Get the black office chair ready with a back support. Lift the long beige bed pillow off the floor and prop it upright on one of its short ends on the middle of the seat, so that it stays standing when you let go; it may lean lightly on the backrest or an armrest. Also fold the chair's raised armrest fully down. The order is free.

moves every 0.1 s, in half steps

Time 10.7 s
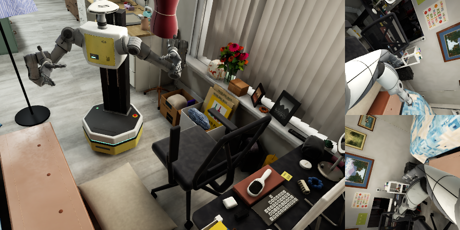C540 R358686546591483461469536412104t509490633i525612635m507613635r489613631e282751630 L513674577446500416422462550104t509510633i525388635m506387635r489387631e531740674

R498498502 L498498502
L498496502500500502500
L497490495497504508500
L496480483495510519500
L495468469491516531500e506498458
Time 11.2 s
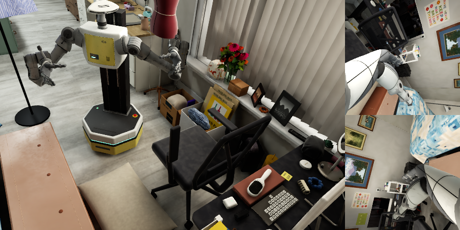C540 R358686546591483461469536412104t509490633i525612635m507613635r489613631e282751629 L512671574442492419429456555104t509510633i525388635m506387635r489387631e531740671

L496454457489522545500e509496443
L498440447489528559500e509492427
L503426438490534569500e509488412
L511416429488536577500e506482404
L520414418484540579500e498486394
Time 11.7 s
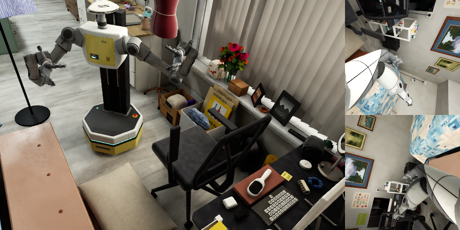C540 R358686546591483461469536412104t509490633i525612635m507613635r489613631e282751630 L513651558439448441484435574104t509510633i525388635m506387635r489387631e533736651

R497498504 L530422407477540573500e484496388
L543434391471534569500e471500384
L558446371473524571500e463498381
L569464351479514574500e457490380
L572488329489504575500e453482382
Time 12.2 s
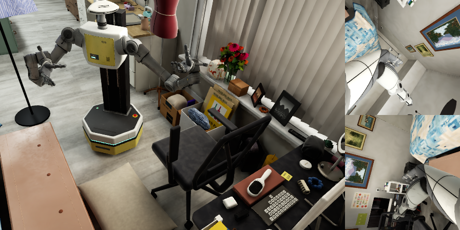C540 R358686546590483461469536412104t509490633i525612635m507613635r489613631e282751629 L530635524477408469541462583104t509510633i525388635m506387635r489387631e526734619

L569514312501496571500e450470387
L560538307513488565500e447462395
L545556307524482558500e446454401
L531570319533478549500e451448412
L520576339538478540500e453442422
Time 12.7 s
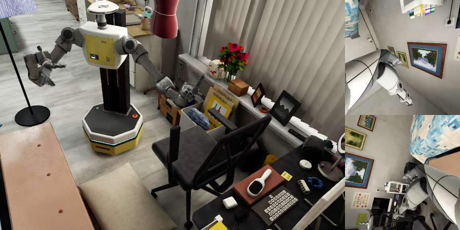C540 R357686546590483461469536412104t509490633i525612635m507613635r489613631e282751630 L545649472529415456547472584104t509510633i525388635m506387635r489387631e511723591

L512576366540478532500e458440433
L508570392541480526500e460440445
L503566415540482518500e465442452
L495556437537484510500e468450459
L489546454532486505500e471462467
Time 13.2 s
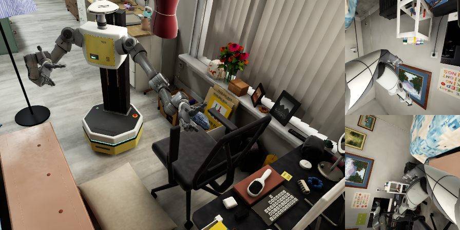C540 R358686546591483461469536412104t509490633i525612635m507613635r489613631e282751630 L547668446551439439538453580104t509510633i525388635m506387635r489387631e500709576

L489532468524490502500
L487520482518496501500
L493508495510498500500
L496500501
hold
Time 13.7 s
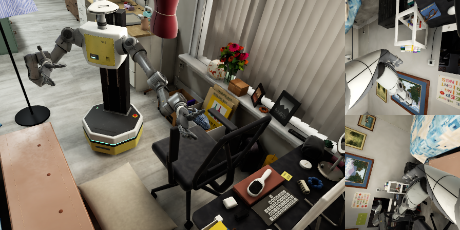C540 R358686546591483461469536412104t509490633i525612635m507613635r489613631e282751630 L546672442553445435535445576104t509510633i525388635m506387635r489387631e498704573

hold
hold
hold
hold
L497494508
hold
